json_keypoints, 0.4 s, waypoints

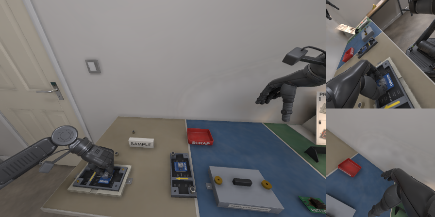R 534 -327 309, 0 0 -100, 100 0 0, 96, tips 15 -12 123, 21 106 124, 4 106 125, -13 107 122, -28 104 102. L 417 278 37, 0 0 -100, -2 100 0, 8, tips 15 -29 124, 16 -59 125, 7 -45 63, -11 -43 56, -22 -42 51. Base. Camera 166 9 499, 87 9 -48, 10 -100 -2
{"right": {"points": [534.5, -326.6, 429.5, 476.2, -326.5, 309.6, 592.2, -326.5, 309.3], "thumb": [15.0, -12.0, 123.1], "index": [21.1, 105.6, 124.2], "middle": [3.9, 106.3, 125.3], "ring": [-12.5, 106.7, 121.6], "little": [-28.1, 104.4, 102.2]}, "left": {"points": [416.6, 277.7, 157.3, 416.2, 292.3, 37.3, 416.8, 263.8, 37.3], "thumb": [15.4, -28.7, 123.7], "index": [15.7, -59.4, 124.8], "middle": [6.6, -44.9, 63.0], "ring": [-10.5, -43.2, 55.7], "little": [-22.0, -41.9, 50.9]}, "base": [0.0, 0.0, 0.000]}

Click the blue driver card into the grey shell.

{"right": {"points": [534.7, -326.1, 430.0, 476.5, -326.0, 310.1, 592.5, -326.0, 309.9]}, "left": {"points": [416.6, 278.8, 158.3, 416.2, 295.2, 38.3, 417.0, 261.6, 38.4], "thumb": [15.5, -24.5, 123.7], "index": [15.6, -62.0, 124.8], "middle": [6.6, -45.0, 62.9], "ring": [-10.3, -42.7, 55.8], "little": [-21.3, -41.0, 51.6]}, "base": [0.3, 0.5, 0.000]}
